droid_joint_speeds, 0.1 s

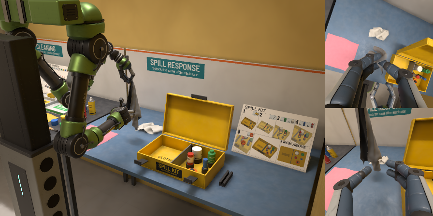R joints -5 -30 123 68 -54 28, 458 -83 1101, 91 23 -34, 25 -97 1, 33, tips 0 -26 145, 12 25 147, -12 24 146. L joints -20 23 117 25 -95 130, 587 2 1247, 38 0 -93, 24 -97 10, 0, tips 0 5 145, 12 -3 147, -12 -1 147. Torso joints 798. Base. Camera -700 -1067 1736, 78 50 -38, 54 -84 -1

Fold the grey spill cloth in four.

[0.00, 0.00, 0.00, 0.00, 0.00, 0.00, 0.74, 0.000, 0.000, 0.000, 0.000, 0.000, 0.000, 0.000, 0.000, 0.000, 0.00, 0.00, 0.00, 0.00, 0.00, 0.00, 1.00, 0.000, 0.000, 0.000, 0.000, 0.000, 0.000, 0.000, 0.000, 0.000, 0.000, 0.000, 0.000, 0.00]
